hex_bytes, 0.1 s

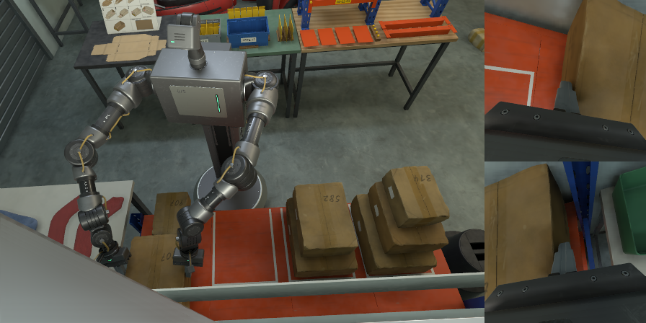R -538 1175 231, 19 82 -53, -98 14 -12, 0. L -279 1173 238, -16 89 -43, -99 -15 4, 0. Base. Camera 1318, -5 84 54, 100 6 0

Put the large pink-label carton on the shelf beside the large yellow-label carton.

81F7F57D2800800800FFF82480A7CA800800800FFF800800800
